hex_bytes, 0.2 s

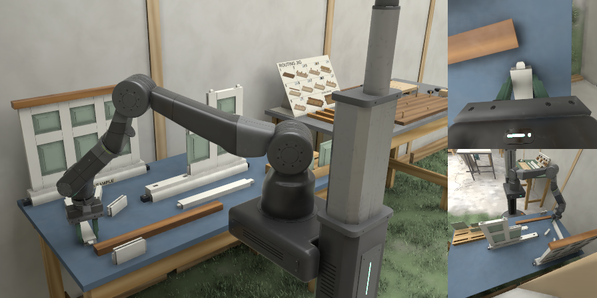R -450 806 1252, 0 100 0, -87 0 -49, 40. Base. Camera 821, 0 37 93, 100 0 0

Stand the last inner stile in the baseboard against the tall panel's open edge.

8007FD740800800800A8E800800800
